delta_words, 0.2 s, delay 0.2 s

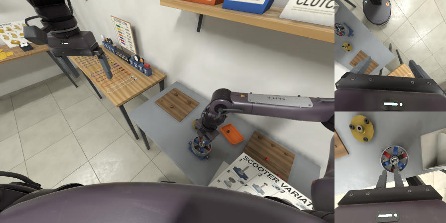R 188 572 258, 0 100 0, 56 0 -83, 19. L -258 227 334, 0 100 0, -100 0 5, 110. Base. Camera 757, 0 79 61, 100 0 0

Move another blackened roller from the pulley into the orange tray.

R left 14 down 33 near 10 cw 24 L away 1
